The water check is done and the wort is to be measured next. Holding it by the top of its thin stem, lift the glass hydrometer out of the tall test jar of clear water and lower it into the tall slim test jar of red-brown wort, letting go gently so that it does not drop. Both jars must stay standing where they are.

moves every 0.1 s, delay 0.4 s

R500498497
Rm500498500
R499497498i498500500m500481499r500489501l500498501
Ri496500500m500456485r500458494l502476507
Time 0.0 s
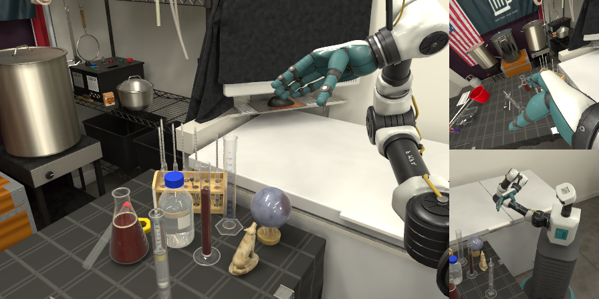C527 R533549403431558457451506587096t515488623i521606624m504606625r487607622l472604602e598582445

Ri495500500m502444462r502436467l506446496
Rm502457456r503447447l507438468
Ri498500500m502481467r502475452l504461454
Rl501488464
Rm500499493l501500483
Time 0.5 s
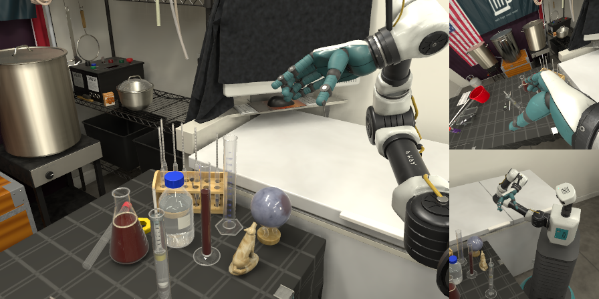C527 R533549403431558457451506587087t515488623i518605624m504574618r487579621l473591608e598582445

Rt500501500i499499500m500500496r500500498l501500495
R498498497501499499500t500511501i499489501l501500496
R495498496502498499500t500512501
R489498494503496497500t500515501i500485501l500500499
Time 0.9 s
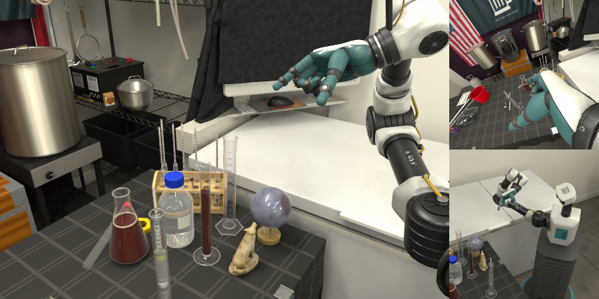C527 R533549403431558457451506587072t515488623i516605624m506544578r490540568l478539564e598582445

R482499492504494495500t500513500i500487500
R472501490505491494500t500513500i500487500
R463504489506488493500t500504500i500498500m500500499r500501499
R455507488507486491500t500504500i500497500m500500498r500501498l501500498
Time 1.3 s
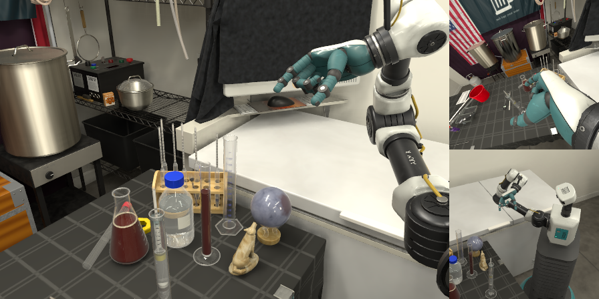C527 R532549403432559456449505586056t515498624i515595625m506544575r490540566l479539560e598581445

R450510488507485491500t500504500i500496500m500499500r500501500l501500500
R447513489508485492500t500504500i500495500
R445517491508485493500t500503500m500500501r500500501l500500501
R446521494508486495500t500502500i500497500m500500499r500500499l500500499
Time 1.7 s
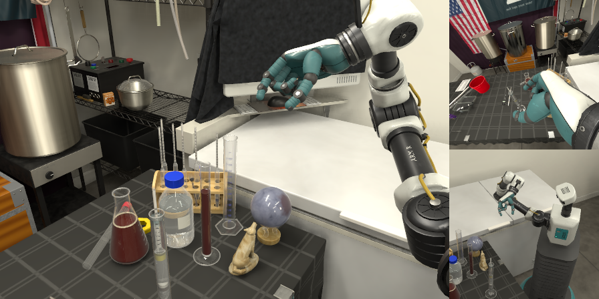C527 R520552399445569453438504578039t515510624i515583625m506544574r490540566l478539560e598575444

R446524495507487496500t500499500i500499500m500501500r500499500l500499500
R449527497507489496500t500502500i500497500m500500499r500500499l500500499
R452530499508490497500t500501500i500501500m500500501r500500501l500500501
R456534501508491498500t500501500
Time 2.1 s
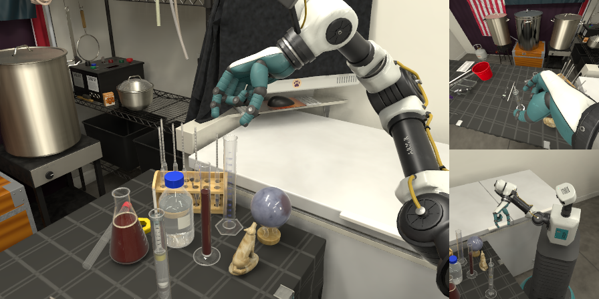C527 R500559396464580451424505564032t515514624i515579625m506543574r490541566l479539560e595562440

R460537503508492499500
R468535503507493499500
R476530503506495499500
R484523502504497500500
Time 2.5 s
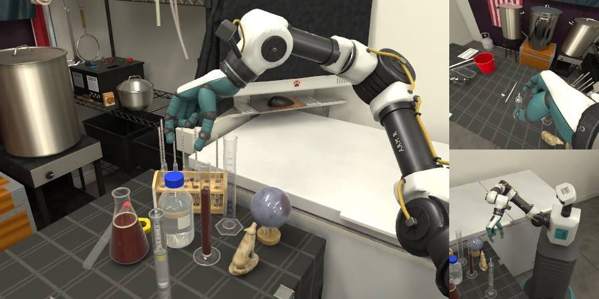C527 R480571396477587456414503552031t515515624i515577625m506543574r490540566l478539559e584552435

R490516501503498501500
R496508500
hold
R501499499500500500500
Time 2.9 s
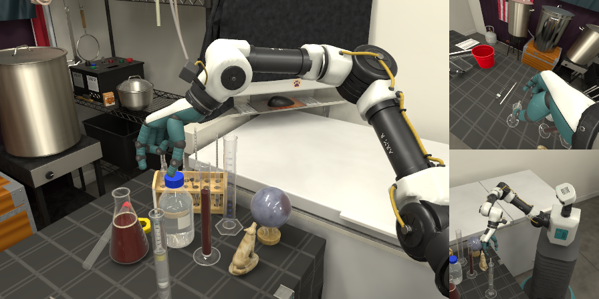C527 R468584397482590461410502544031t515515624i515579625m506543575r490540566l478539560e574549433

hold
hold
hold
hold
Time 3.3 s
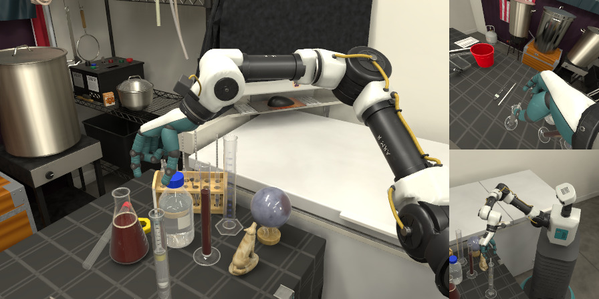C527 R465589398483591463410500543031t515515624i515579625m506543575r490540566l478539560e571550433

R502497498
R503496498
hold
hold
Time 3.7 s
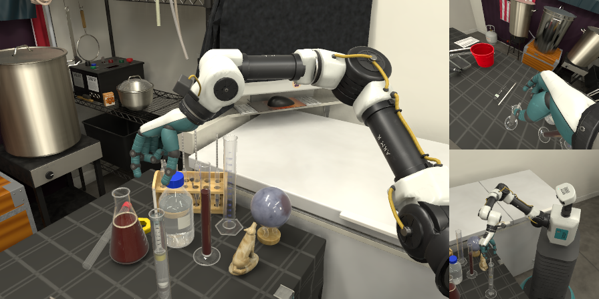C527 R465589398483591463409500543031t515515624i515579625m506543575r490540566l478539560e571550433

hold
R501500499t500505500i500495500
R501502499
R501505499i500495500
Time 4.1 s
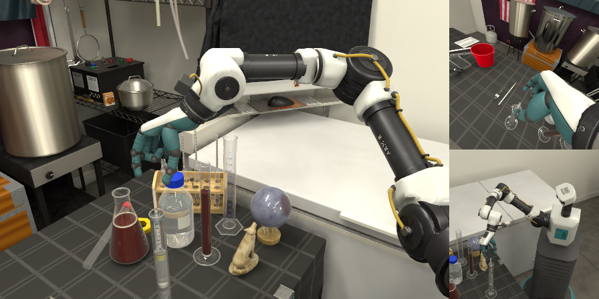C527 R466588398483591463410500543031t515515624i515579625m506543575r490540566l478539560e571550433

R501508499t500504500i500495500
R502511499t500504500i500495500
R502512499i500495500
R502511500t500504500i500495500
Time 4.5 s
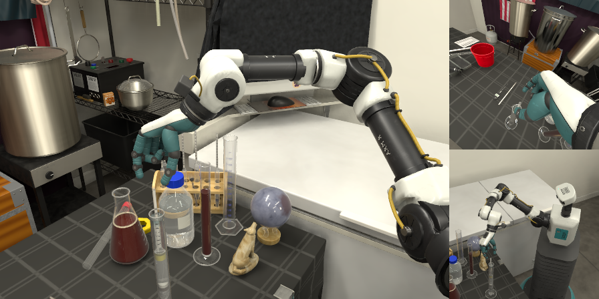C527 R466589398483591463409500543025t515519624i515575625m506543575r490540566l478539560e571550433

R501510499t500504500i500495500
R501507499t500504500i500495500
R501504499t500504500i500495500
Rt499504500i500495500
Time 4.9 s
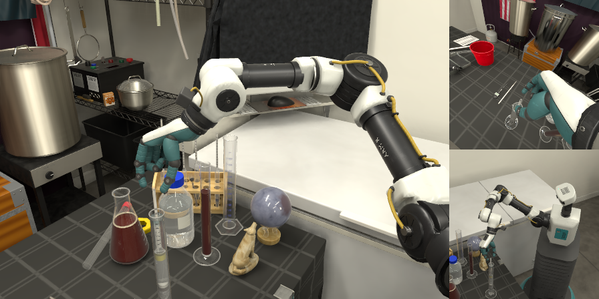C527 R466594398483591463410500543019t515523624i515570625m506543575r490540566l478539560e571554435

Rt499505500i500494500
Rt499505500i500494500
Rt500505500i500494500
Rt500505500i501494500
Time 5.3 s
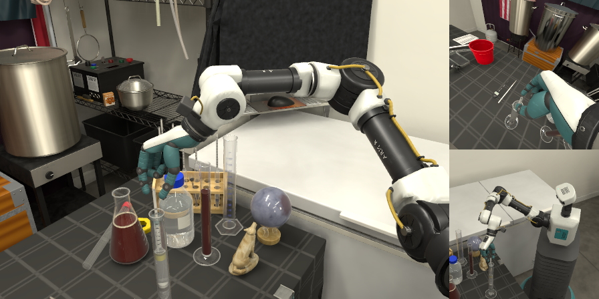C527 R466598398483591463410500543012t516527624i515564626m506543575r490540566l478539560e570557436

Rt500505500i501494500
Rt500505500i501494500
Rt500505500
Rt501503499i501495499m500500499r500500499l500500499
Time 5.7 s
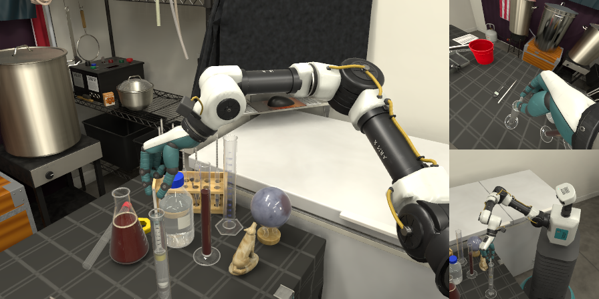C527 R466598398483591463410500543002t515533625i516557626m506543575r490540566l478539560e570557436

Rt501503498m500500497r500500498l501500498
Rr500500497l501500497
Rm500500497
hold
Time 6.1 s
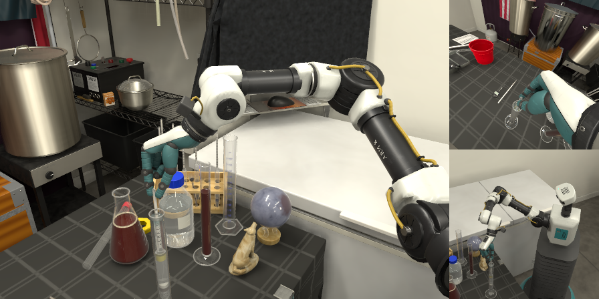C527 R466598398483591463410500543000t515536625i517554626m506543575r490540566l478539560e570557436

R501496499
R501491499
R501482499500499500500
R502471499499499500500
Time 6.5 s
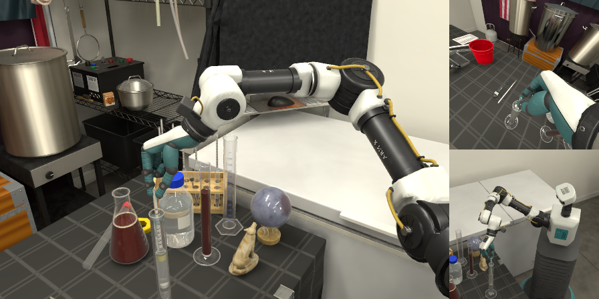C527 R466598398483591463410500543000t515535624i517553626m506544571r490540564l479539557e570557436

R502459499499498501500
R501449499498498501500
R501444499498497501500
R501441499498497501500
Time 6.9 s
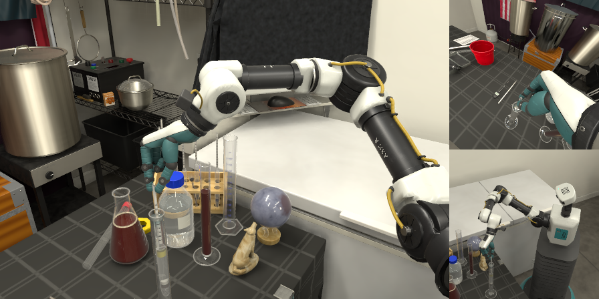C527 R466594398483591463409500542000t515535624i517553626m506544571r490540563l479539557e571555435

R501441499498497501500
R501442499498497501500
R501448499498498501500
R501454499498498501500
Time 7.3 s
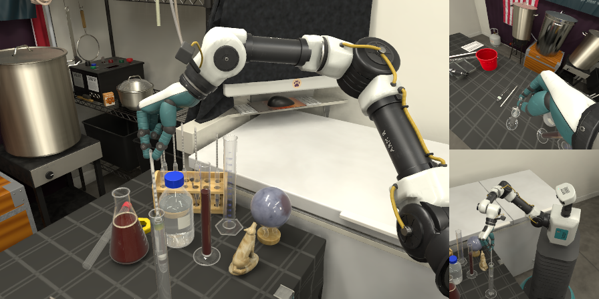C527 R466574398484590460408500539000t515535624i517553626m506544571r490540563l479539557e573545429

R501463499498498501500
R501471499
R501476500
R501479499
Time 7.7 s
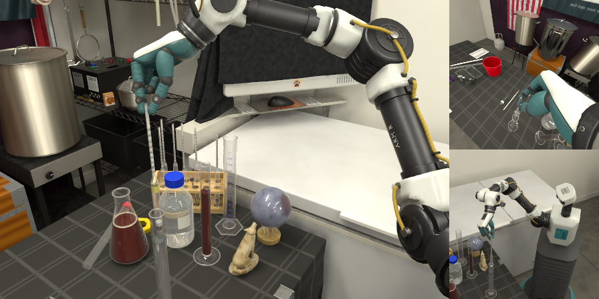C527 R466552398484589458407500536000t515535624i517553626m506544571r490540563l479539557e572535421

R502480499
R502481499
R502482499
R501482499
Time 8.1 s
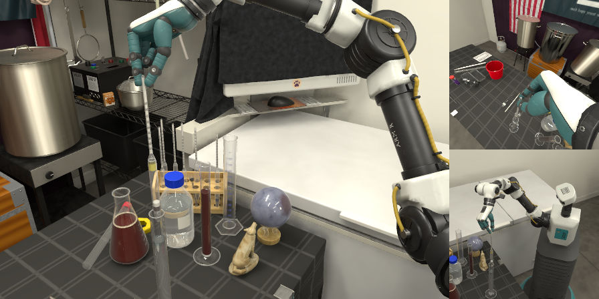C527 R466541398484589456406500534000t515535624i517553626m506544571r490540563l479539557e570531415

R502485500
R502491501
R504496503500501501500
R505498506500502501500
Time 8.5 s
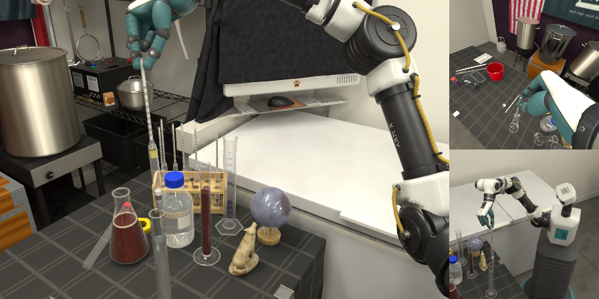C527 R466535398484588456406500535000t515535624i517553626m506544571r490540563l479539557e568529412

R507498509500503500500
R508498513500503499500
R510498518500505500500
R513498524501506500500
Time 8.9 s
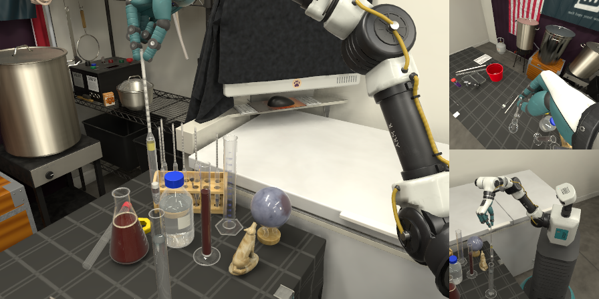C527 R466532399483588456406500535000t515535624i517553626m506544571r490540563l479539557e567528410

R516498530501507500500
R518497534501509499500
R520498538501510499500
R521498540501510500500
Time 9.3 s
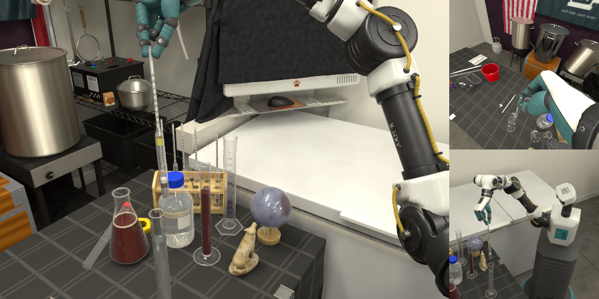C527 R469532406481588457409500541000t515535624i517553626m506544571r490540563l479539557e569529413

R521499542501510500500
R521498542501511499500
R519498538501510499500
R517499534502509499500
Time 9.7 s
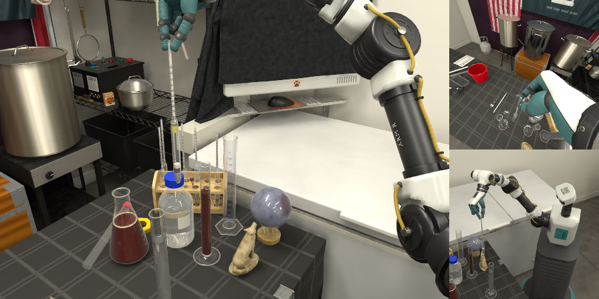C527 R476531420477589460414500551000t515535624i517553626m506544571r490540563l479539557e574532418

R515500529502507499500
R513500524501506499500
R510501519501505500500
R507502514501504500500
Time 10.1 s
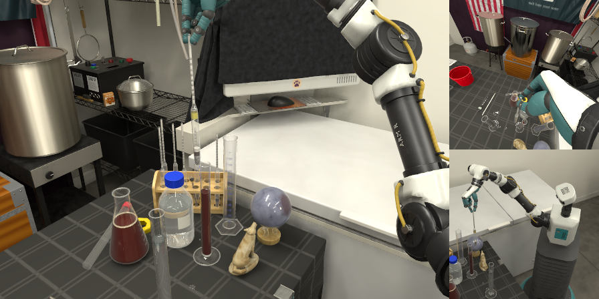C527 R483531436472589464421500562000t515535624i517553626m506544571r490540563l479539557e577536423

R505502508500503500500
R504502505500502499500
R503502502
hold
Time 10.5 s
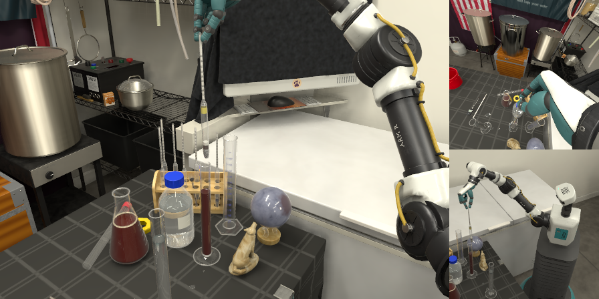C527 R488532448469590468428500569000t515535624i517553626m506544571r490540563l479539557e579538425

R501499499
hold
hold
hold
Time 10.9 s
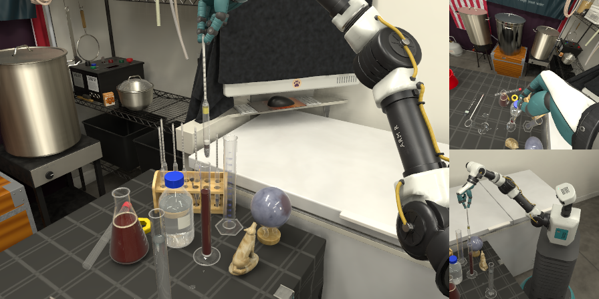C527 R489534450469590469429501571000t515535624i517553626m506544571r490540563l479539557e580540426

hold
hold
R500499498
hold
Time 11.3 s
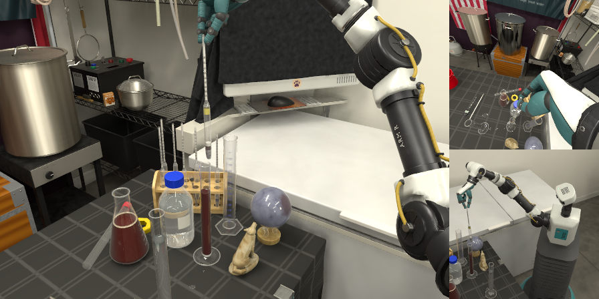C527 R489534450470590469429501571000t515535624i517553626m506544571r490540563l479539557e580540426

hold
hold
R500499498
R499500498
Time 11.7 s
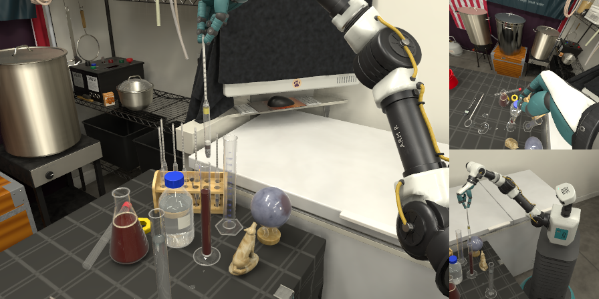C527 R489534450469590469429500571000t515535624i517553626m506544571r490540563l479539557e580540426

R498500497
R498501497
R498501497
R498501498
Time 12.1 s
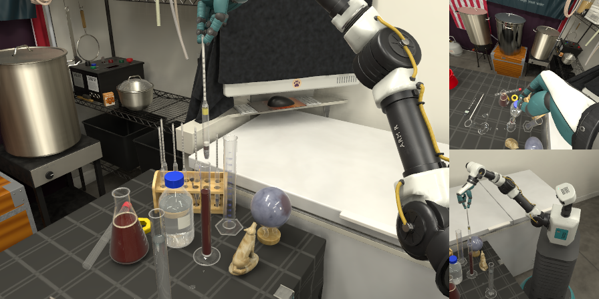C527 R489534450469590469429500571000t515535624i517553626m506544571r490540563l479539557e580540426

R498501498
R498501498
hold
hold
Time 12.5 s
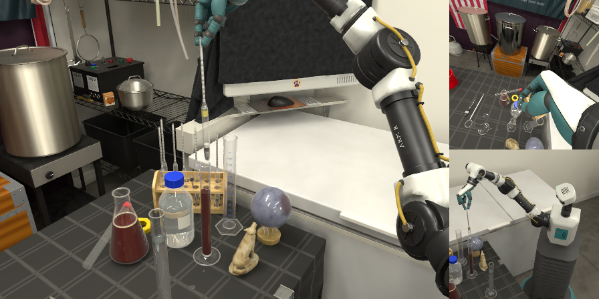C527 R488535449470590469429501571000t515535624i517553626m506544571r490540563l479539557e579540426

R501499498
hold
hold
R502498499
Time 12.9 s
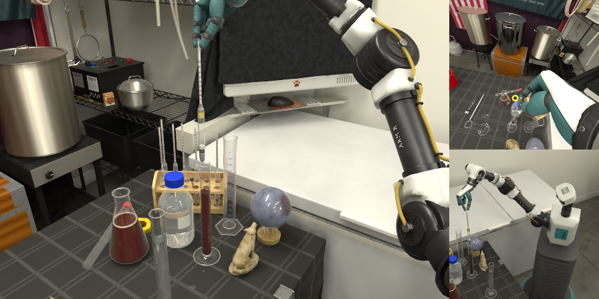C527 R487536449470590469429501571000t515535624i517553626m506544571r490540563l479539557e579540427

hold
R502499499
R502499499
R503499499
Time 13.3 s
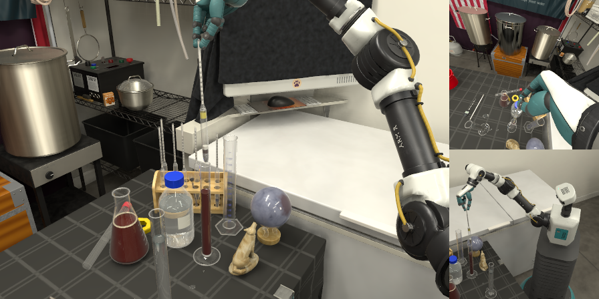C527 R487536449470590469429500571000t515535624i517553626m506544571r490540563l479539557e579540427

R503499499
R502500499
R502501500
R502504499
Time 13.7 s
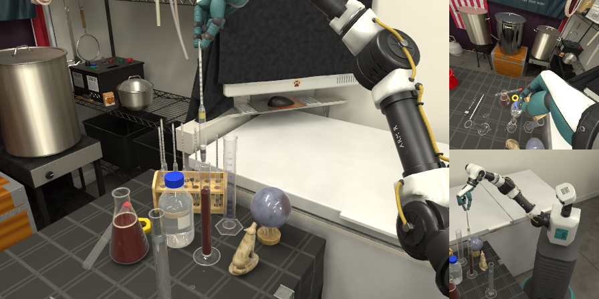C527 R487536449470590469429500571000t515535624i517553626m506544571r490540563l479539557e580541427

R501508499
R501512498
R501514498
R502516497500502500500
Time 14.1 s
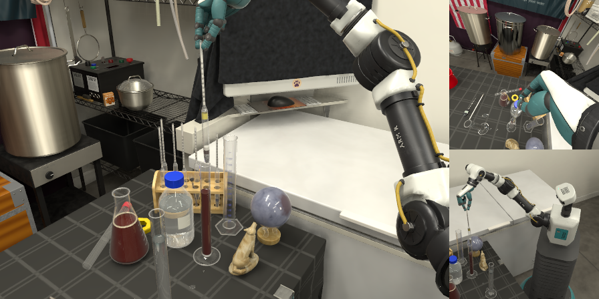C527 R488537450469590469429500571000t515535624i517553626m506544571r490540563l479539557e580541428

R503517497500505500500
R504518496501509499500
R503518496501511499500
R503519496500513499500
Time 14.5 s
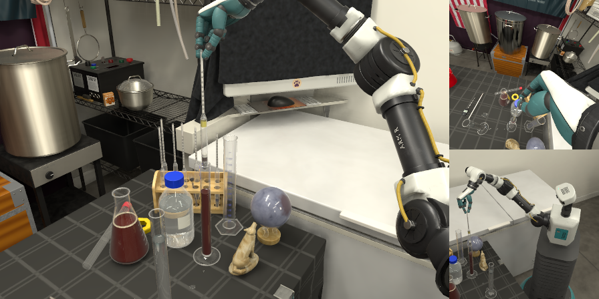C527 R488543450469590469429500571000t515535624i517553626m506544571r490540563l479539557e583545431

R502520497500515499500
R502520497501515498500
R501520497501515498500
R501519497501515499500
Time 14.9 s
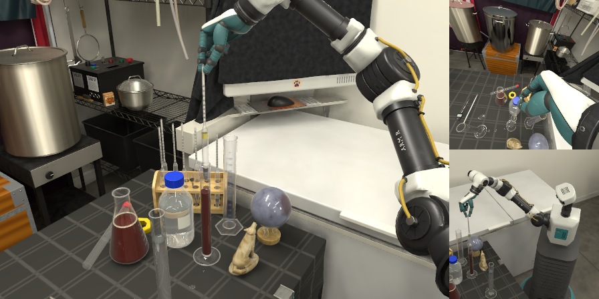C527 R489550449466590474439500579000t515535624i517553626m506544571r490540563l479539557e586550435

R501519498500515499500
R502519497500514499500
R501520497501514498500
R501519497501514498500
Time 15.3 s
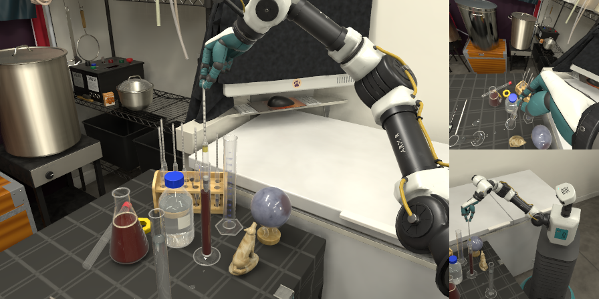C527 R489560449463591482457501590000t515535624i517553626m506544571r490540563l479539557e587555437

R501518497500514499500
R501517497500513499500
R501516498500512499500
R501514498501511499500
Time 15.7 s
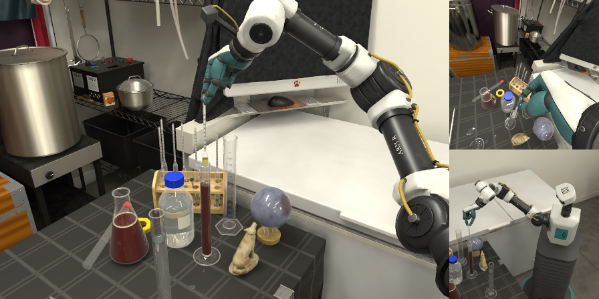C527 R489568448461592490476501597000t515535624i517553626m506544571r490540563l479539557e586558439

R501513497500510499500
R500512497500509499500
R500511498500509499500
R501510498501508499500
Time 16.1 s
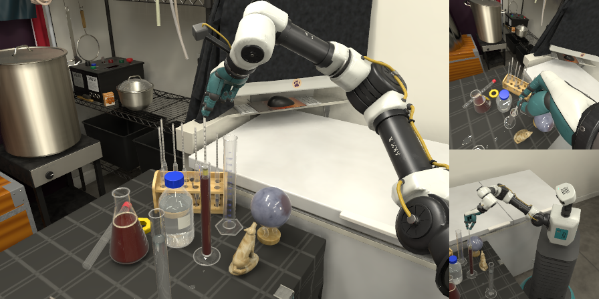C527 R490576448461592497494501600000t515535624i517553626m506544571r490540563l479539557e583559439

R501509498501507499500
R501508498500507499500
R501506498500506499500
R500504498500505500500
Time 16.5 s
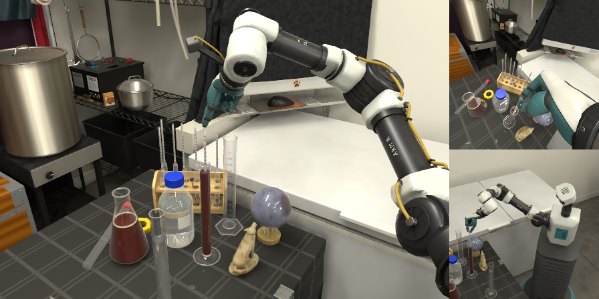C527 R490581448462592502507501600000t515535624i517553626m506544571r490540563l479539557e581558439

R500502498500503500500
hold
R501499499
hold
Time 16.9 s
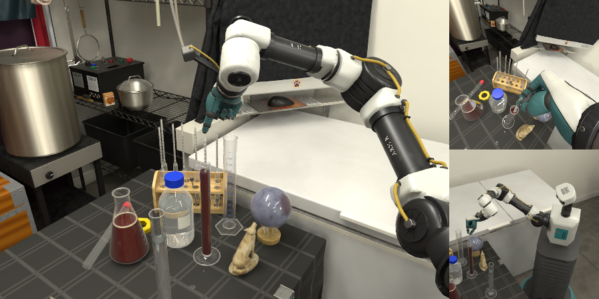C527 R490585448463593506516500599000t515535624i517553626m506544571r490540563l479539557e579556438

hold
hold
Rt501502500i500498500
R500499499t499500500i500499500
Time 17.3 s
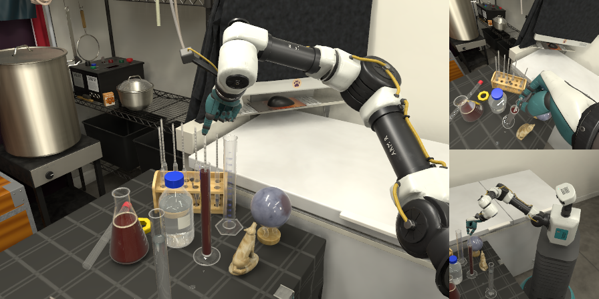C527 R490586448463593507518500598000t515535624i517553626m506544571r490540563l479539557e579556437

R500500499t500498500i500502500
Rt500496500i499506501
R501499498t500490499i498516500m500500501r500500501l500500501
Rt501478500i499522500m500500502r500500502
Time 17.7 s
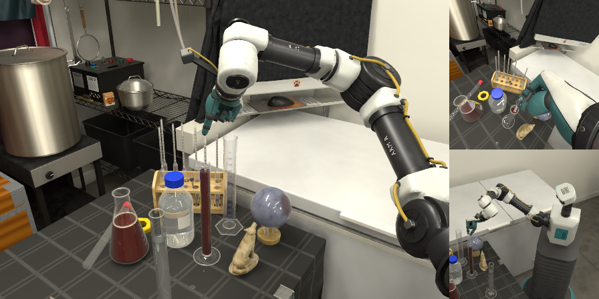C527 R490586448463593507518500598000t515535624i517553626m506544571r490540563l479539557e579556437

R501495499t500469500i499532499l500500502
R500490499t500464499i499536499m500500502
R501482499t500474498i500528498r500500501
R501473498t500485498i500517497
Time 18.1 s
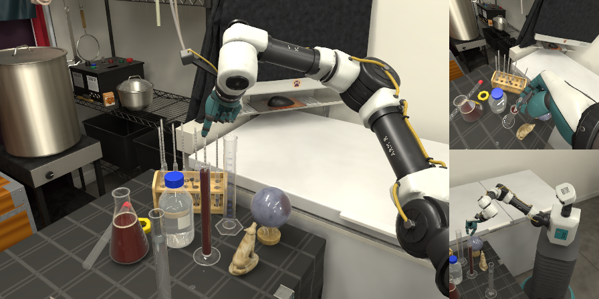C527 R490586448463593506517500598009t515528624i516562627m506544571r490540564l479539558e579556438

R503464497m500500501
R506458494
R514459488
R521464483
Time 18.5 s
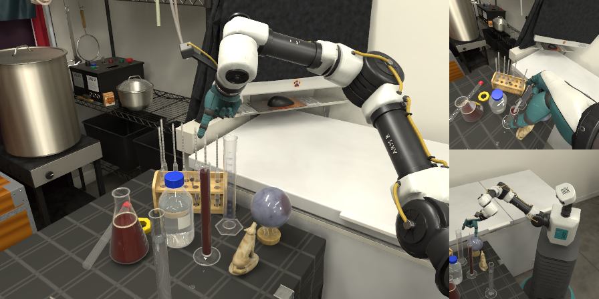C527 R490582448464593507518500598066t515491623i515601625m506544573r490540566l479539559e579553436

R524474482
R522484483
R516492487
R510496491
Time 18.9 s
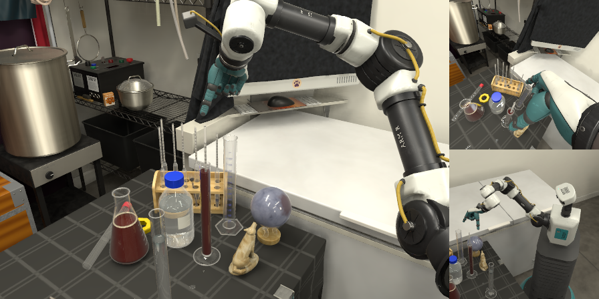C527 R493567445464593507518500598071t515488623i515604624m506543574r490540566l479539559e582542428

R505498495
hold
hold
hold
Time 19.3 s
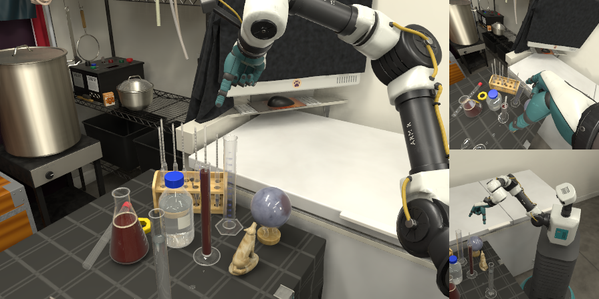C527 R501561439463593507518500598071t515488623i515604624m506543574r490540566l479539559e588538426

hold
hold
hold
hold
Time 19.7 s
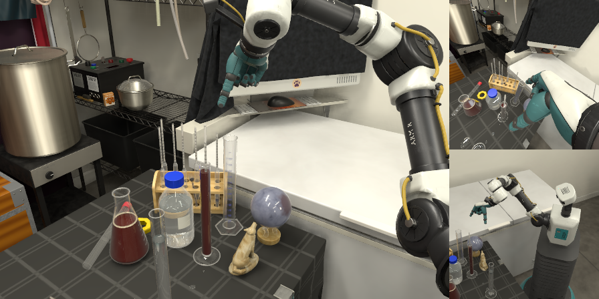C527 R501561439463593507517500598071t515488623i515604624m506543574r490540566l479539559e589539426

hold
hold
hold
hold
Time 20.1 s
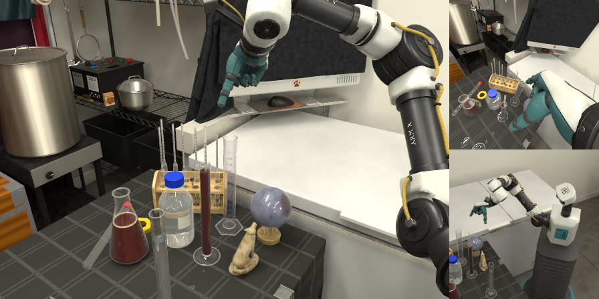C527 R501561439463593506518500598071t515488623i515604624m506543574r490540566l479539559e589539426

hold
hold
hold
hold
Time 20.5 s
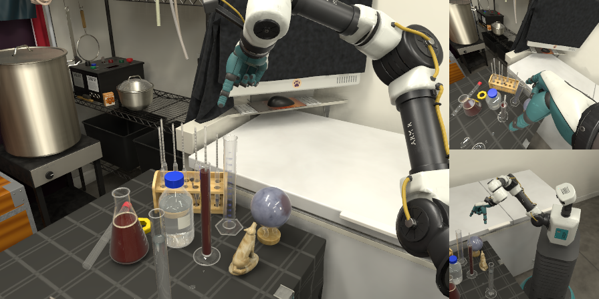C527 R501561439463593507518500598071t515488623i515604624m506543574r490540566l479539559e589539426

hold
hold
hold
hold
